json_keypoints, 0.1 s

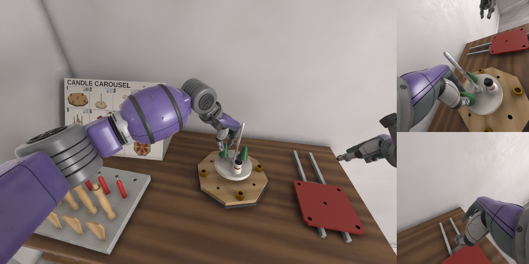R 598 -339 973, 44 39 -81, 66 -75 0, 22, tips 15 21 125, 15 73 126, 6 43 74, -10 40 66. L 625 -4 933, 1 5 -100, -66 75 3, 3, tips 16 -34 124, 15 -61 126, 7 -45 62, -10 -43 56. Base. Head 9 36. Camera 178 13 1313, 80 12 -59, 15 -99 0
{"right": {"points": [545.5, -385.4, 1070.4, 584.5, -323.4, 973.0, 612.3, -354.9, 973.1], "thumb": [15.0, 20.9, 124.7], "index": [15.1, 72.6, 125.5], "middle": [6.3, 43.0, 73.7], "ring": [-10.1, 40.4, 65.7]}, "left": {"points": [623.8, -10.4, 1053.3, 617.5, 4.9, 933.9, 632.9, -12.8, 933.1], "thumb": [16.3, -34.3, 124.5], "index": [15.4, -60.7, 125.8], "middle": [6.9, -44.8, 62.5], "ring": [-9.9, -43.1, 55.7]}, "base": [0.0, 0.0, 0.000], "head": [0.155, 0.633]}

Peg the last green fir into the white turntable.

{"right": {"points": [545.8, -385.4, 1070.1, 584.7, -323.5, 972.8, 612.5, -355.0, 972.9], "thumb": [15.1, 20.9, 124.7], "index": [14.8, 72.8, 125.3], "middle": [6.2, 43.1, 73.9], "ring": [-10.4, 40.4, 66.1]}, "left": {"points": [622.3, -6.7, 1048.3, 618.5, 5.3, 928.6, 631.5, -9.9, 928.3], "thumb": [17.3, -42.6, 122.3], "index": [16.4, -50.7, 122.7], "middle": [6.8, -44.8, 62.4], "ring": [-9.9, -43.2, 55.8]}, "base": [-0.2, -0.1, 0.000]}
